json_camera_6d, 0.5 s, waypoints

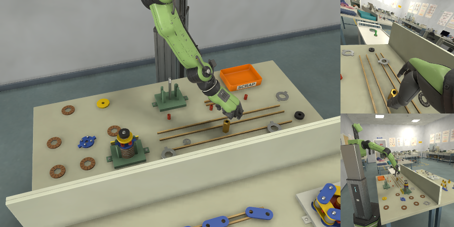R 221 -4 1177, 16 51 84, 81 42 -41, 45, tips 15 5 124, 16 86 125, 6 44 75, -10 40 66. Base. Camera 1749, -1 -69 -72
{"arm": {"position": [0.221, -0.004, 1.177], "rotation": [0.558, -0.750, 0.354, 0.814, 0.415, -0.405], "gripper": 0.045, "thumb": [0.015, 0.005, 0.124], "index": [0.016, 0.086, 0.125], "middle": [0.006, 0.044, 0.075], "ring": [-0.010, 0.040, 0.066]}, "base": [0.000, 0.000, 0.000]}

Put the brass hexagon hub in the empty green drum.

{"arm": {"position": [0.207, 0.010, 1.169], "rotation": [0.585, -0.744, 0.322, 0.791, 0.437, -0.428], "gripper": 0.026, "thumb": [0.015, 0.017, 0.124], "index": [0.015, 0.075, 0.125], "middle": [0.006, 0.044, 0.075], "ring": [-0.010, 0.040, 0.066]}, "base": [0.000, 0.000, 0.000]}
